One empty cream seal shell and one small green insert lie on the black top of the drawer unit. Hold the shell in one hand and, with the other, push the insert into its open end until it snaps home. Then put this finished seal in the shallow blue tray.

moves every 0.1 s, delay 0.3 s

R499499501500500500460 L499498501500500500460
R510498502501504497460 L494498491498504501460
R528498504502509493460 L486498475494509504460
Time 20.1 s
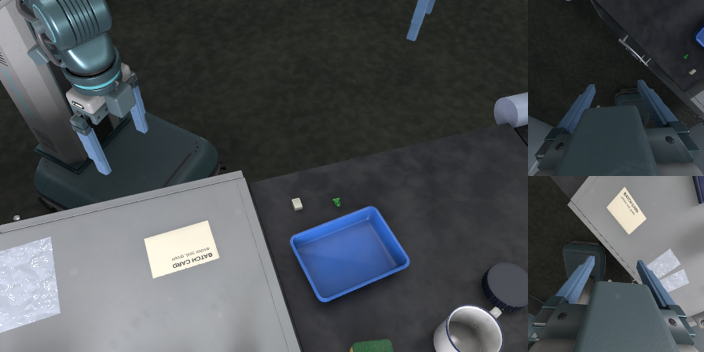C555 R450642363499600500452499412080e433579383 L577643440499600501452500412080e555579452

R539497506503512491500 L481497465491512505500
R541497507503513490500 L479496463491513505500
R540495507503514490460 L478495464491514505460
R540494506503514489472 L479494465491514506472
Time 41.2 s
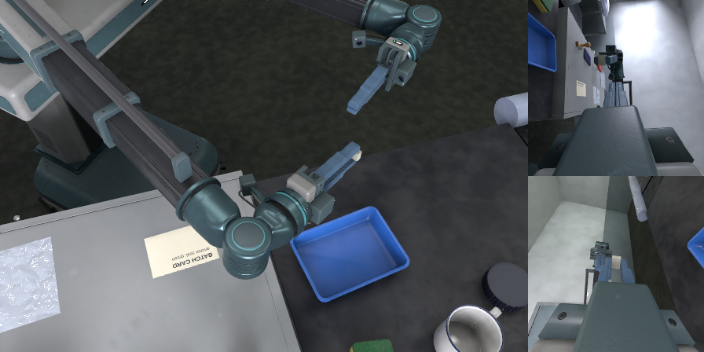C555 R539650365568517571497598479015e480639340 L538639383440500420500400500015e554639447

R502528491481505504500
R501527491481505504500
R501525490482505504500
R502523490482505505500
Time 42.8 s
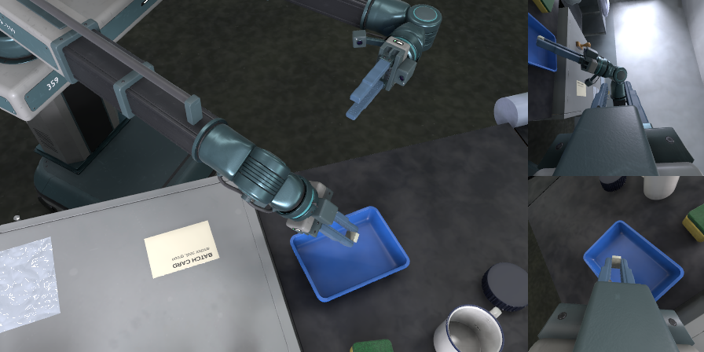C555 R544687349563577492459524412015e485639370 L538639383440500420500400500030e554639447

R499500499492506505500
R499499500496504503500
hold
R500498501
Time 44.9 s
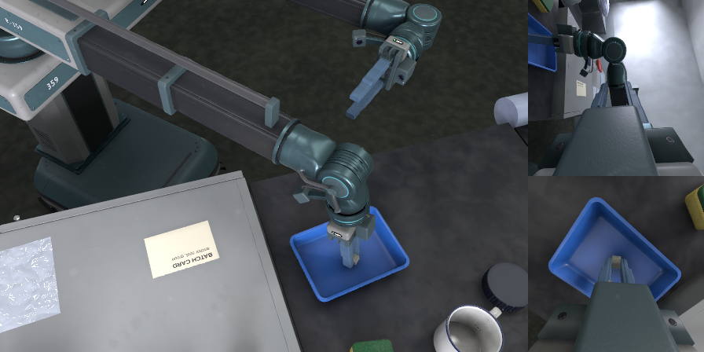C555 R545700345518598488446500416015e512639365 L538639383440500420500400500030e554639447

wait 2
R500498500
R499496500499500499500
R499493500495500493500
R499488501492500487500
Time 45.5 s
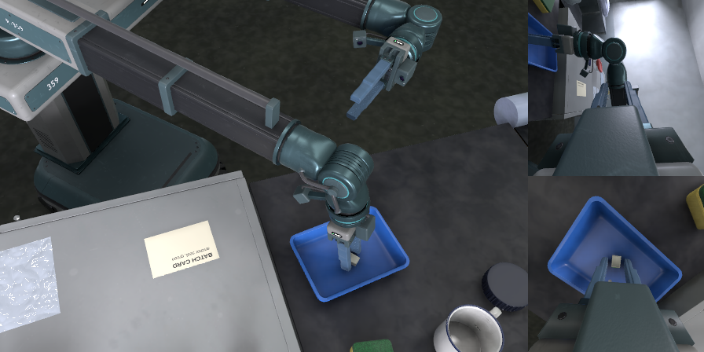C555 R545700345518598488446500416030e512639366 L538639383440500420500400500030e554639447

R498484503490500485500
R497481502490500484500
R496478502490500484500
R496476502489500484500
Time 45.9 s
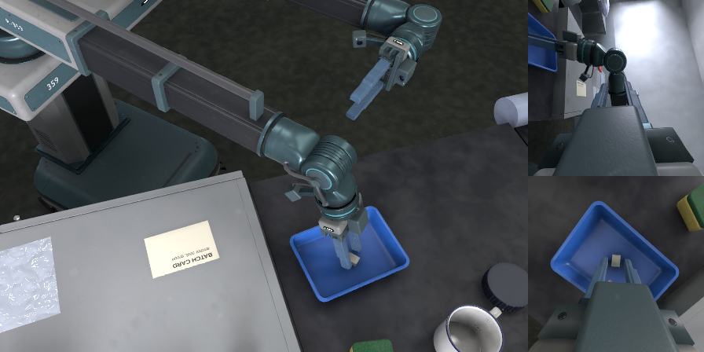C555 R545697345532592479446499416030e503639372 L538639383440500420500400500030e554639447

R496474503489500484500
R495472504490500484500
R493470505490500484500
R493470505490500485500
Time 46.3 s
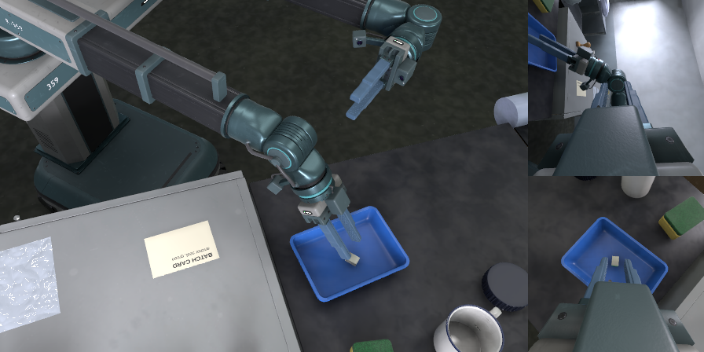C555 R543688346553578466446499416030e489639381 L538639383440500420500400500030e554639447

R495479503494500491500
hold
hold
R500498500500500500500
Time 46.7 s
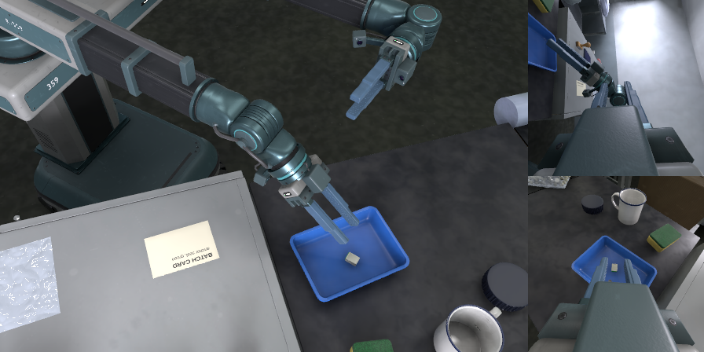C555 R541677348566561457446499416030e478639388 L538639383440500420500400500030e554639447

hold
hold
hold
hold
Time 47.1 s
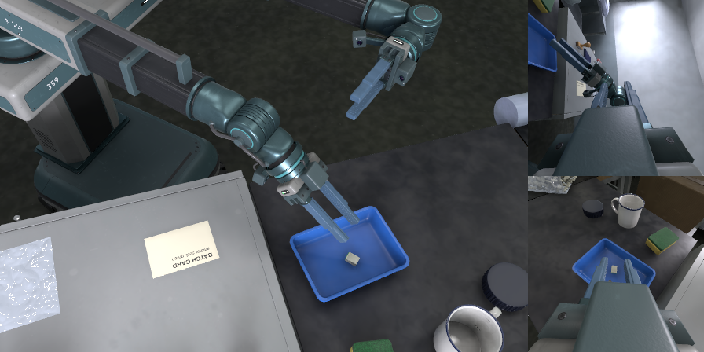C555 R541677348567561457446499416030e478639388 L538639383440500420500400500030e554639447

hold
hold
hold
hold
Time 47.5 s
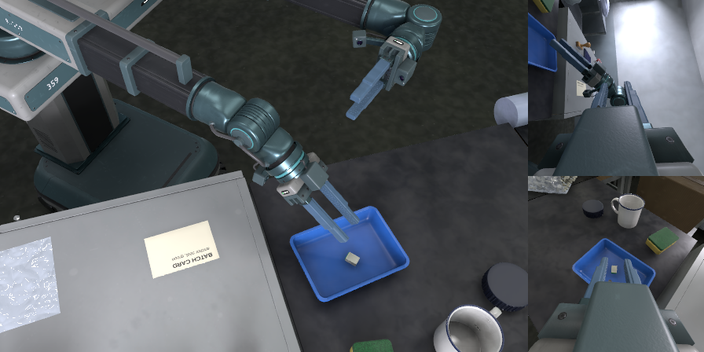C555 R541677348567561457446499416030e478639388 L538639383440500420500400500030e554639447

hold
hold
hold
hold
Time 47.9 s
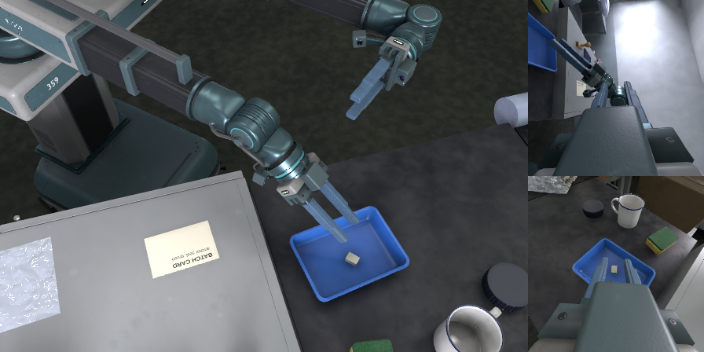C555 R541677348567561457446499416030e478639388 L538639383440500420500400500030e554639447

done
